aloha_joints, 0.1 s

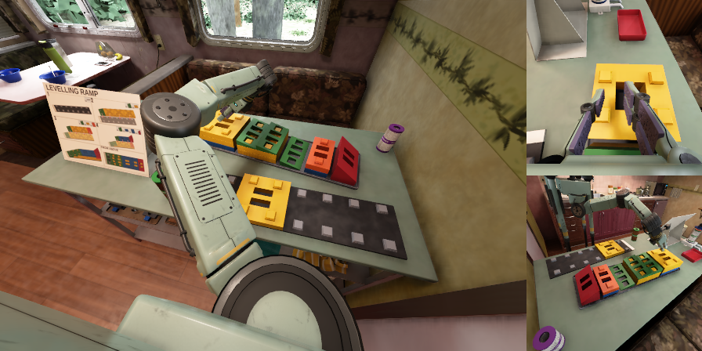R joints -52 109 103 75 -68 -95 76, 830 336 146, 8 71 -70, 99 -11 -1, 32. Torso joints 618. Base. Head 14 50. Camera 231 19 543, 62 15 -77, 24 -97 0
[-0.914, 1.908, 1.796, 1.312, -1.187, -1.650, 1.332, 0.26, 0.618, 0.000, 0.000, 0.000, 0.243, 0.873]

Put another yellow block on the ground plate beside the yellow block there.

[-0.841, 1.858, 1.821, 1.149, -1.139, -1.588, 1.417, 0.26, 0.618, 0.000, 0.000, 0.000, 0.242, 0.873]
